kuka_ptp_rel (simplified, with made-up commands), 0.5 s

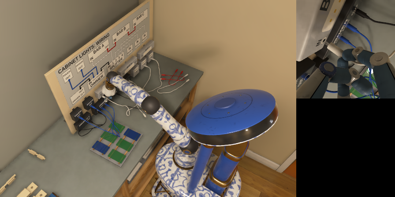R joints -17 39 -34 67 27 61 163, 692 -10 158, 34 2 -94, -94 -2 -34, 13, tips 0 28 101, 7 -1 141, -8 -1 142. Torso joints 477. Base. Camera -139 686 1360, 38 -54 -76, -82 -57 0

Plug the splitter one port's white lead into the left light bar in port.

PTP_REL {A1 1.21, A2 2.20, A3 0.33, A4 -3.96, A5 0.46, A6 1.83, A7 0.51}
GRIP(14.0)
